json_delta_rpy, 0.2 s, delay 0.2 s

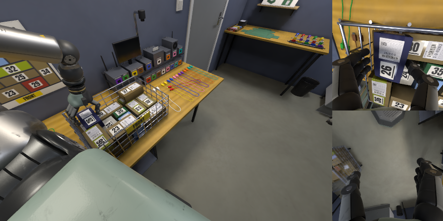R 439 -304 395, 0 0 -100, 48 88 0, 126, tips 0 -75 145, 23 74 147, 0 74 147, -23 74 147. L 257 566 148, -22 6 -97, 95 -22 -22, 82, tips 0 51 145, 23 -49 146, 0 -48 147, -23 -48 147. Base. Head 29 49. Camera 121 38 615, 58 32 -75, 48 -88 0

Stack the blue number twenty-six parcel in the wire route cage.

{"left": {"position": {"x": -4.7, "y": 0.6, "z": 4.4}, "rotation": {"roll": 2.1, "pitch": 6.5, "yaw": 0.1}, "grip": 0.64, "thumb": {"thumb_x": 0.0, "thumb_y": -1.7, "thumb_z": -0.3}}}
